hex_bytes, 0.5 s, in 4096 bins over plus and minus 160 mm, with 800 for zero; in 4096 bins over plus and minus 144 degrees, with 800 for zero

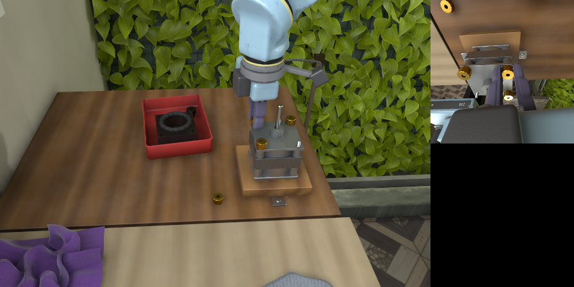R 75 358 503, 0 100 -1, -22 1 98, 16. Camera 463, 0 63 77, 100 -1 0

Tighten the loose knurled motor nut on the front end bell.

84F8358028017FBB8CFFF
